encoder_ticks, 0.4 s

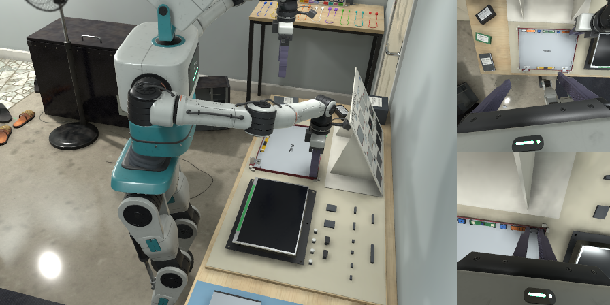R joints 83 -3 -102 47 -88 77 -119, 556 7 31, 0 0 -100, -18 -98 0, 22. L joints 119 51 -96 103 -68 103 -127, 424 248 313, 0 0 -100, 0 -100 0, 128. Torso joints 393. Base. Camera 359 -1287 1003, -6 81 -58, 100 9 1
2992,2016,893,2587,1051,2925,693,22,3405,2629,960,3216,1273,3215,605,128,393,0,0,2048

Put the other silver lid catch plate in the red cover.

3017,2028,902,2616,1060,2946,706,22,3405,2629,960,3216,1273,3215,605,128,393,0,0,2048
